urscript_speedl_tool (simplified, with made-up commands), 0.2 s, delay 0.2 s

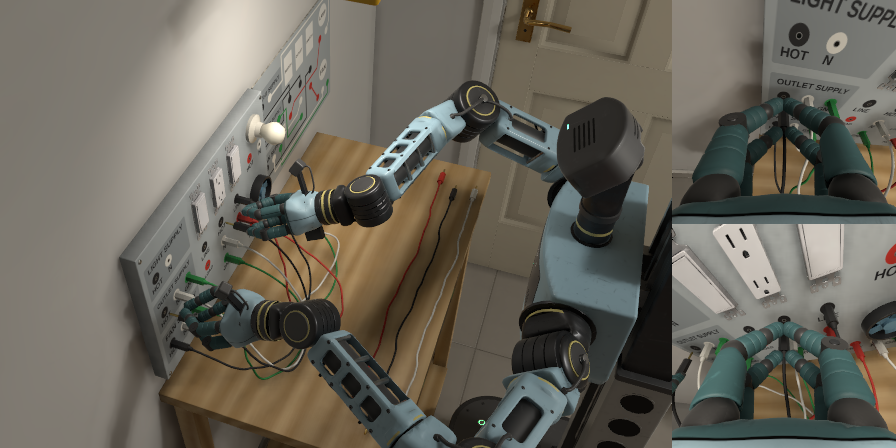R -142 938 932, -91 38 17, 31 35 88, 0, tips 19 -6 131, 19 6 131, -19 9 132, -19 -9 132. L -217 946 724, -84 41 37, 33 -17 93, 0, tips 19 5 131, 19 -7 132, -19 -9 131, -19 9 132. Base. Camera 1169, 0 71 70, 100 0 0

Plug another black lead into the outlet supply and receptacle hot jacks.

right: speedl(in_tool([0.000, 0.000, -0.002, 0.00, 0.00, 0.00]), a=5)
right: rq_move(254)
right: set_thumb([0.000, 0.000, 0.000])
right: set_index([0.000, 0.000, 0.000])
right: set_middle([0.000, 0.000, 0.000])
right: set_ring([0.000, 0.000, 0.000])
left: speedl(in_tool([0.001, 0.004, -0.002, 0.00, 0.00, 0.00]), a=5)
left: rq_move(255)
left: set_thumb([0.000, 0.000, 0.000])
left: set_index([0.000, 0.000, 0.000])
left: set_middle([0.000, 0.000, 0.000])
left: set_ring([0.000, 0.000, 0.000])
set_base([0.000, 0.000, 0.00])
